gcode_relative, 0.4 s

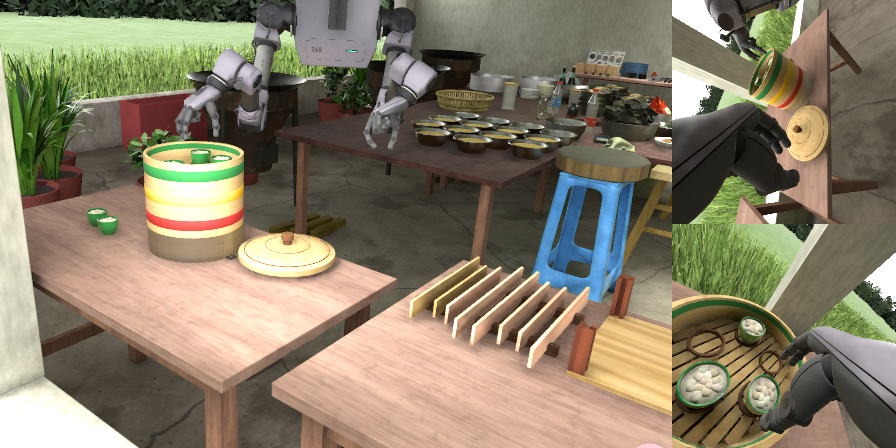R 483 -400 318, 0 0 -100, 50 -87 0, 80, tips 15 -1 125, 25 94 126, 5 94 126, -11 40 66, -27 37 59. L 536 130 321, 35 0 -94, 0 100 -1, 32, tips 15 -23 124, 23 -70 125, 5 -70 126, -11 -40 66, -27 -37 59. Base. Camera 2255 -88 711, -94 5 -35, 4 100 5

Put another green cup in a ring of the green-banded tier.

T1 G91 G1 X0.0 Y0.0 Z0.0 A0.0 B0.0 C0.0 S80.7
T2 G91 G1 X0.0 Y0.0 Z0.0 A0.0 B0.0 C0.0 S32.0
M100 (base) 1.1 -22.9 4.1
